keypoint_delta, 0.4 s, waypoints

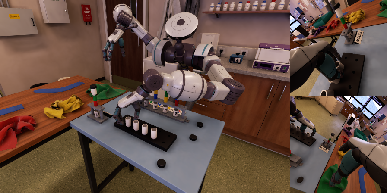R -188 222 1037, 0 100 0, -59 0 -81, 119, tips 21 -14 152, 30 130 154, 6 130 155. L -81 464 662, 0 100 0, 99 0 16, 43, tips 21 -26 153, 33 -90 155, 9 -90 155. Camera 1374, 0 45 90, 100 -1 0

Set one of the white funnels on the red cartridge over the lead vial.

R500500500 L499503499493500500508500502t500497500i500505500m500504500
